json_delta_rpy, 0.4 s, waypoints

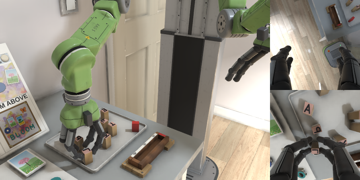R 610 -44 40, 0 0 -100, -92 39 0, 10, tips 18 -14 146, 18 12 145, -18 18 147, -18 -18 147. L 364 323 209, 26 -14 -96, -47 -88 0, 126, tips 18 74 147, 18 -74 147, -18 -74 147, -18 74 147. Camera 1004 335 485, -78 -44 -45, -50 87 0

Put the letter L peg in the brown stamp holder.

{"right": {"position": {"x": -0.4, "y": -0.3, "z": 12.2}, "grip": 0.13, "thumb": {"thumb_x": 0.0, "thumb_y": -2.5, "thumb_z": 1.2}, "index": {"index_x": 0.0, "index_y": 4.9, "index_z": 1.5}, "middle": {"middle_x": 0.0, "middle_y": -2.3, "middle_z": 0.0}, "ring": {"ring_x": 0.0, "ring_y": 0.8, "ring_z": 0.4}}, "left": {"position": {"x": 0.1, "y": -0.1, "z": 0.0}}}
